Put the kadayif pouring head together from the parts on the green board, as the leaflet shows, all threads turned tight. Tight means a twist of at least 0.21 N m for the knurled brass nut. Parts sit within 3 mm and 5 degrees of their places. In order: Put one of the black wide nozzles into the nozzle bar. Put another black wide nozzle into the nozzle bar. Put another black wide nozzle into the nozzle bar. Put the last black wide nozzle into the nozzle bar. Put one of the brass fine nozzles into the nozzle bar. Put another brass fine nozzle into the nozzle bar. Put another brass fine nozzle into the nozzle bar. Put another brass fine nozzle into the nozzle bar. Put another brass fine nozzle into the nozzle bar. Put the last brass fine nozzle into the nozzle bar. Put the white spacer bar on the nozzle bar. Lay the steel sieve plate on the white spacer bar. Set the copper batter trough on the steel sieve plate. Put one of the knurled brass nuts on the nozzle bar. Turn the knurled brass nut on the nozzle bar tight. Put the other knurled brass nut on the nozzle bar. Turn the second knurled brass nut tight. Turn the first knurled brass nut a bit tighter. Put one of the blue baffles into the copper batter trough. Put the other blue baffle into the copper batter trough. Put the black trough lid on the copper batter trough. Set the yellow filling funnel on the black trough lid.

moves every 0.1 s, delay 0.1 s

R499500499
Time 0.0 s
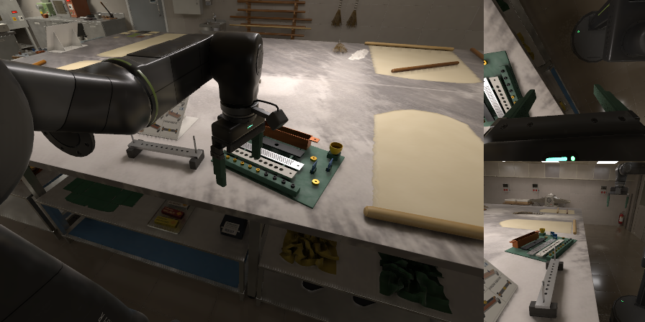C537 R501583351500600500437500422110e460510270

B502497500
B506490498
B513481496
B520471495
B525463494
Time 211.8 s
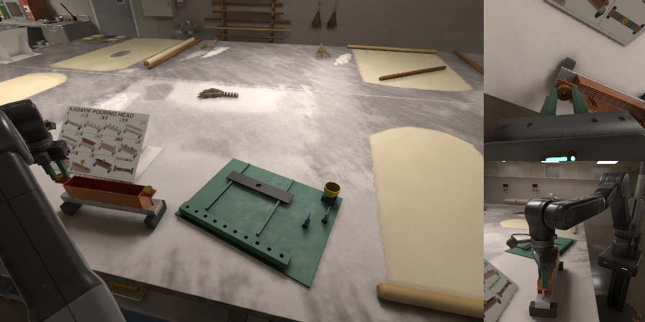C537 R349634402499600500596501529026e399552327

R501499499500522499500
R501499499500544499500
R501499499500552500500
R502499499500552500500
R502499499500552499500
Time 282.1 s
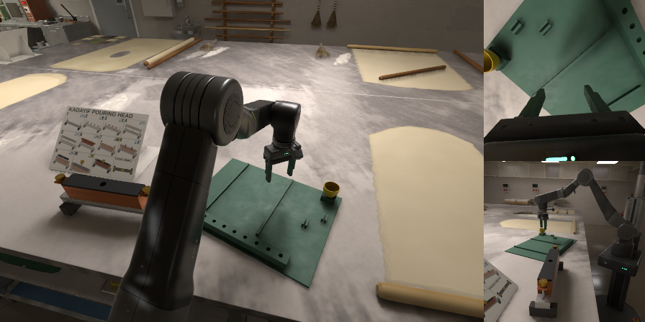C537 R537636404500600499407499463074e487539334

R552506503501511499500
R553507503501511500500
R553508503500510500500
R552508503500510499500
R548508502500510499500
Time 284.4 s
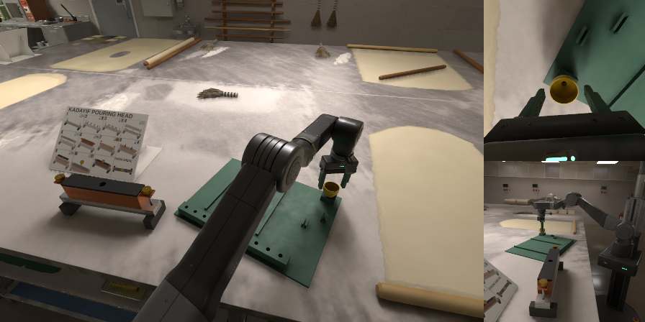C537 R583652407500600500400500494074e517573345

R499503499
hold
R499500499500500500460
R499499499500500500460
R499499499500500500460
R499499499500500500460
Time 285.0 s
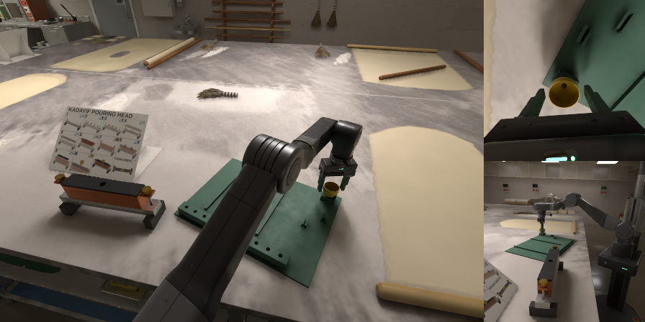C537 R583654407500600500400500494071e517574345

R499499499500500500490
R499499499500500500490
R499499500500500500490
hold
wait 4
R499491499
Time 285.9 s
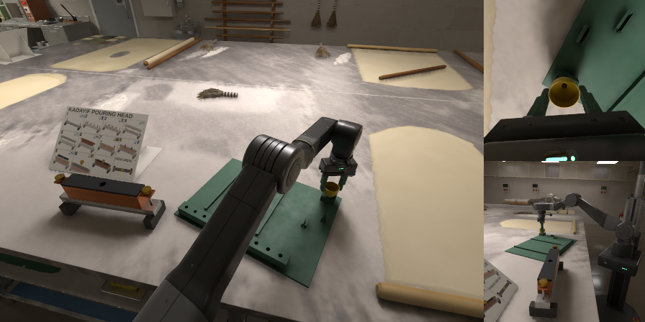C537 R583654407500600500400500494055e517575345

R499481499
R499469499
R496461499
R483461498500497500500
R469467497500494500500
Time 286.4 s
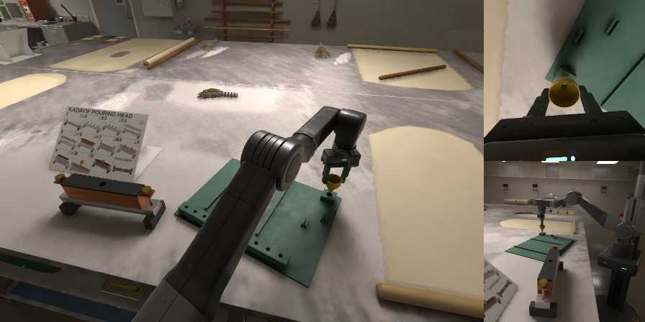C537 R583642407500600500400500494055e516570344

R457474496500492500500
R450480496500491500500
R447485496500490500500
R446487496499490500500
R446489496499490500500
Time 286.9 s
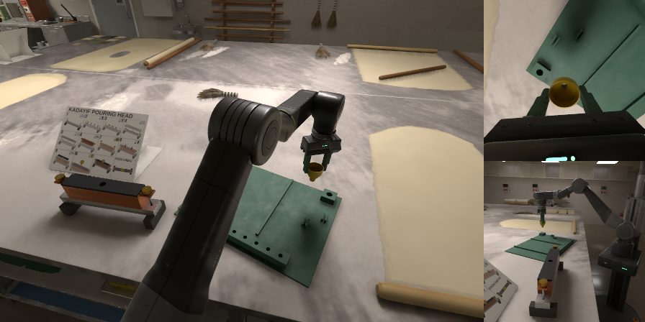C537 R561629406500600500402500479055e501549337

R446490496500490501500
R446491495500490501500
R446492495500490500500
R446493496500490500500
R446493496500491500500
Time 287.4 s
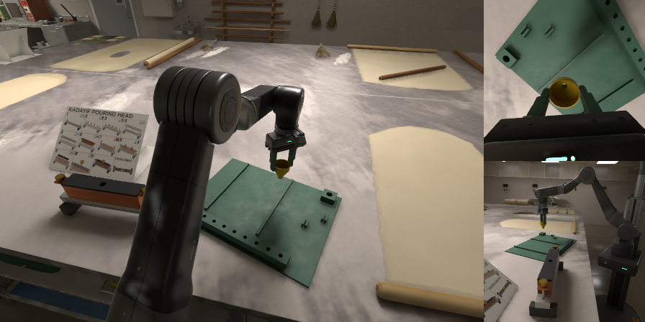C537 R532624404500600500408500461055e484535330

R446493495500491501500
R446494495500490501500
R446495495500490500500
R445495496500490500500
R445495496500490501500
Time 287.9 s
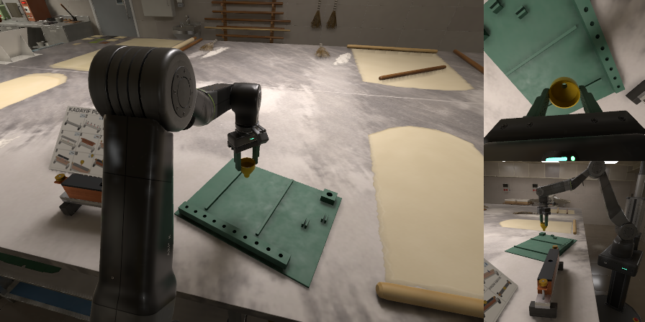C537 R503621402501600500416500445055e470526323

R446496495500490501500
R447496495500490500500
R446496495500491500500
R446496495500491501500
R446497495500490501500
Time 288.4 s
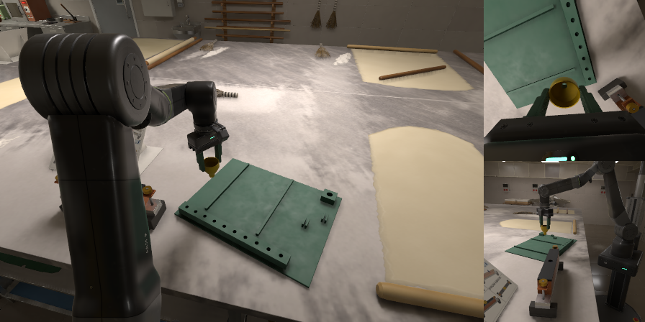C537 R473619400501600500428501431055e458522317

R446497495500490500500
R446497496500490500500
R446497495500490501500
R446498495500490501500
R446498495500490500500
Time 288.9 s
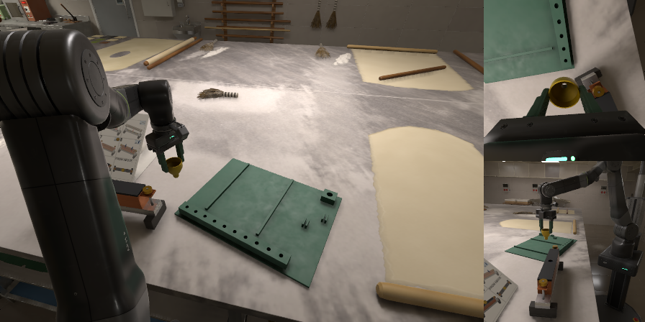C537 R444618398500600500442500418055e447521314

R446499495500490500500
R446499495500491501500
R446499495500491501500
R446500495500490500500
R447500495500490500500
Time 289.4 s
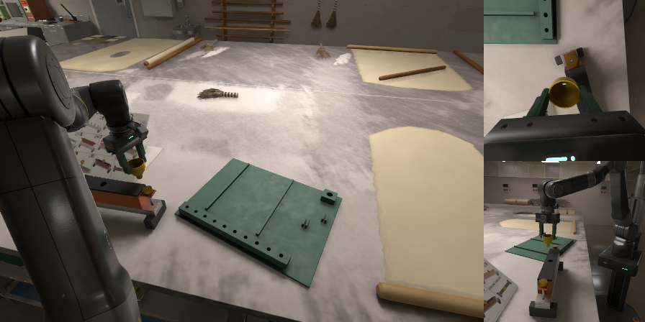C537 R415618396501600500458500409055e436524314

R449501495500491501500
R454502495500491501500
R466503496500493501500
R478503497500496501500
R490502498
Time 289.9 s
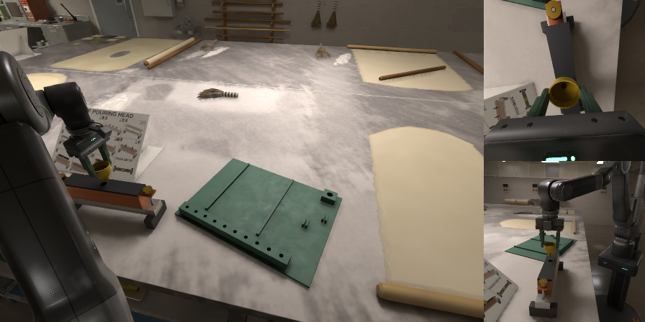C537 R390619395501600500474500404055e425528315

R497500499
hold
R501499499
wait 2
R502499498
hold
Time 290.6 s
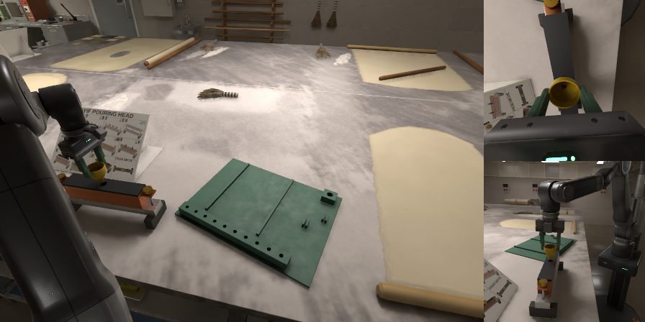C537 R387620395500600500475500403055e423529316

hold
hold
R500505499
R500511498
R500513499
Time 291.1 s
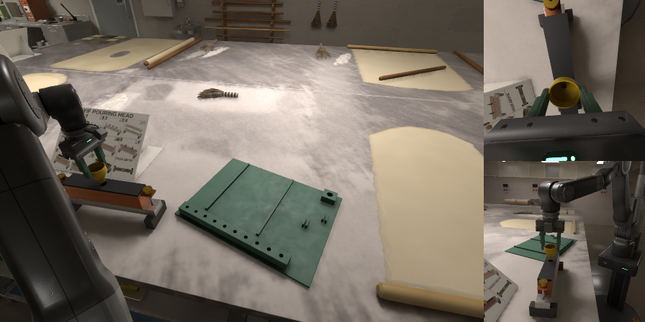C537 R387621394500600500475500403055e423529316

R500511499
R501510499
R501509499
R501505499
hold
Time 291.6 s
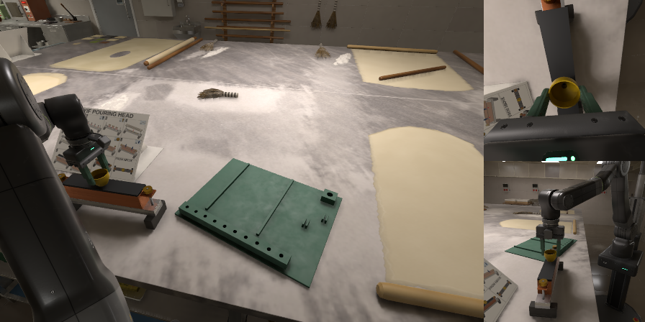C537 R387627394500600500475500403055e422530317

hold
R500500499500500500519
hold
hold
hold
hold
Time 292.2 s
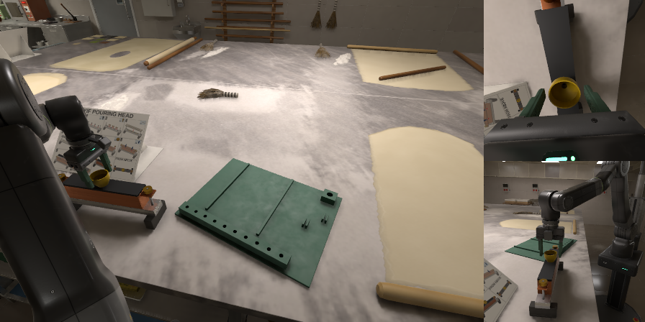C537 R387628394500600499475499403074e422530318

hold
R500494499
R500488499
R502478497
R504467494
R507464487
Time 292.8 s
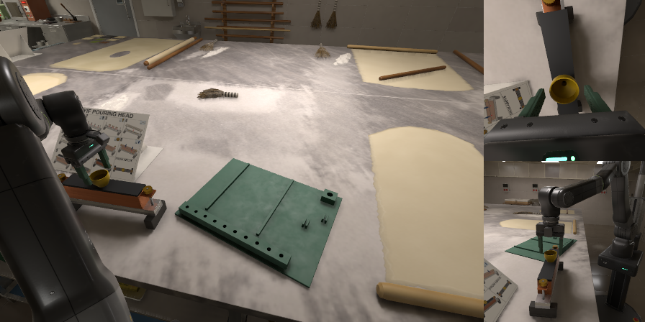C537 R387623394500600500475500403074e423529316

R512468477
R514477475
R512484479
R506492488
R502497494
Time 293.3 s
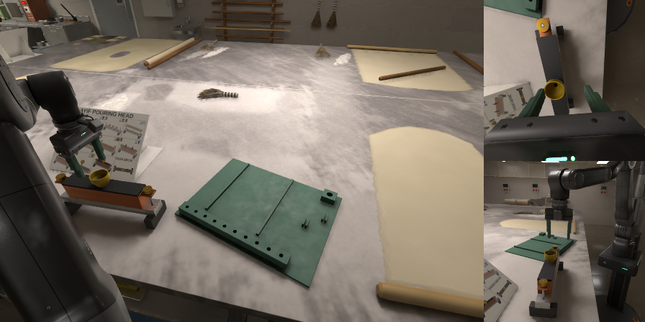C537 R393608385500600500475500403074e430521305

R501499498
hold
hold
hold
hold
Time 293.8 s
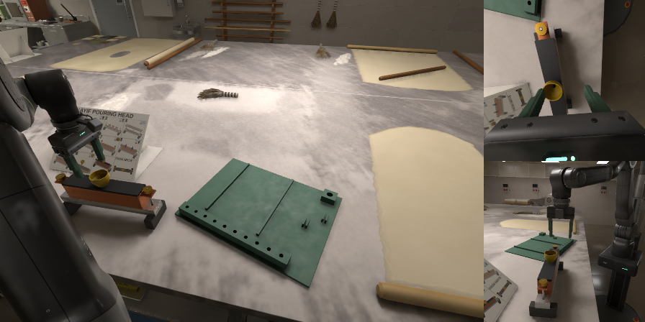C537 R393608383500600499475499403074e431520304

hold
hold
hold
hold
hold
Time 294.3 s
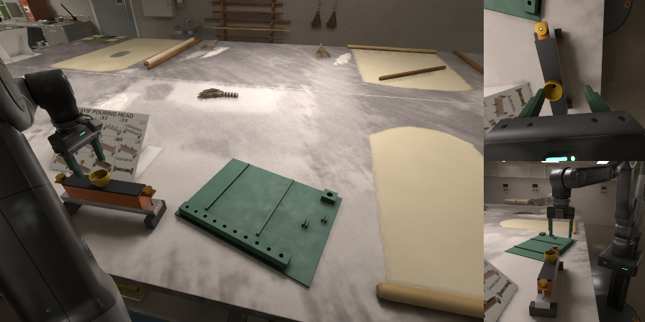C537 R393608383500600499475499403074e431520304

done
